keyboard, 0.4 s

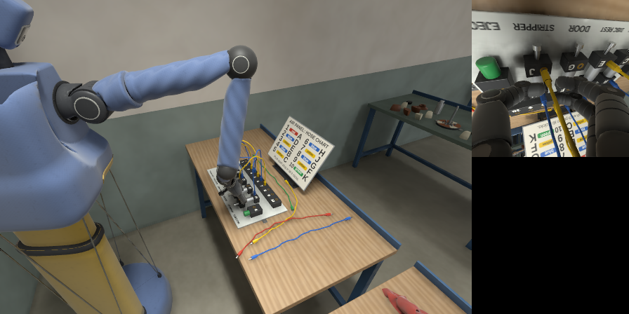R 9 915 964, 30 84 45, -42 -31 86, 16, tips 0 -20 159, 15 19 160, -15 17 159. Base. Camera 1847, -1 57 82, 100 2 0

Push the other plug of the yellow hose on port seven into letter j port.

> x9 thumb 0 5 0 index 0 -5 1 middle 0 -4 1
